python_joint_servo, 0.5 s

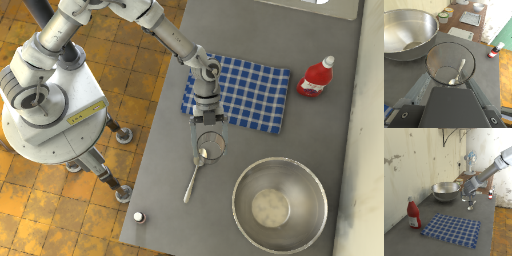R joints -93 44 -40 104 -35 43 116, 403 349 109, 69 -34 -64, -45 -89 -1, 73. Torso joints 339. Camera 596 167 1174, -25 16 -96, 52 85 0
arm.servo_j([-1.624, 0.771, -0.698, 1.823, -0.614, 0.754, 2.028])
arm.gripper.move(0.073)
torso.move(0.339)

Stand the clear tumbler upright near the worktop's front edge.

arm.servo_j([-1.598, 0.767, -0.759, 2.028, -0.510, 0.782, 2.196])
arm.gripper.move(0.059)
